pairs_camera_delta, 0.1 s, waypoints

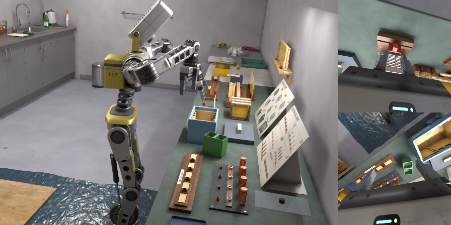R 91 -110 1750, -7 94 34, 51 -26 82, 110. L 229 -103 2414, 28 92 26, 19 -32 93, 34. Base. Camera 810, 6 -94 -34

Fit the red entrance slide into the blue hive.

R: position x=+1 y=+1 z=+0 rotation rx=+0.1 ry=-0.5 rz=-0.3 | L: position x=-2 y=+30 z=+11 rotation rx=+0.2 ry=-0.2 rz=+0.5 | base forward=+0 left=+0 turn_left=+0.0
